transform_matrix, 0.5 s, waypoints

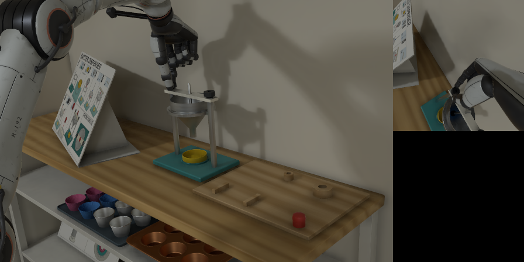R 579 581 234, 1 0 -100, 63 78 0, 10, tips 17 44 178, 25 87 179, 10 63 100, -14 58 89, -31 58 80. Camera 171 -675 539, 33 88 -33, 92 -37 -8
matrix: -0.776 0.631 0.006 0.579 0.631 0.776 -0.002 0.581 -0.006 0.002 -1.000 0.234; gripper: 0.010; thumb: 0.017 0.044 0.178; index: 0.025 0.087 0.179; middle: 0.010 0.063 0.100; ring: -0.014 0.058 0.089; little: -0.031 0.058 0.080

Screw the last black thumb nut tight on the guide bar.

matrix: -0.770 0.639 0.002 0.579 0.639 0.770 -0.002 0.581 -0.003 -0.001 -1.000 0.234; gripper: 0.017; thumb: 0.018 0.039 0.177; index: 0.025 0.091 0.178; middle: 0.010 0.063 0.099; ring: -0.014 0.058 0.088; little: -0.030 0.058 0.079
